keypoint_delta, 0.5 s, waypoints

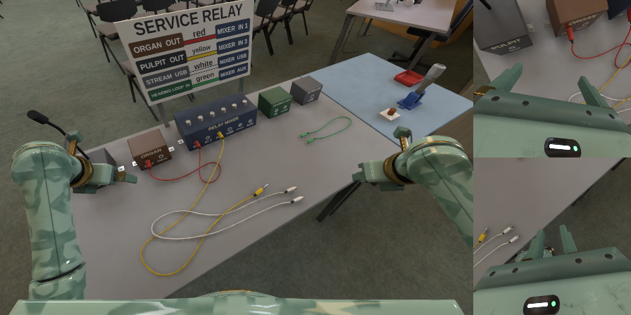R 356 474 300, 1 91 42, 100 -2 1, 31. L -354 485 299, 0 91 42, 100 1 -1, 110. Base. Head 0 52. Camera 618, 0 79 61, 100 0 0

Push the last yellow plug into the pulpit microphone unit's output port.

R499500500501500502501500501 L523504502467499494547500504 B500500498
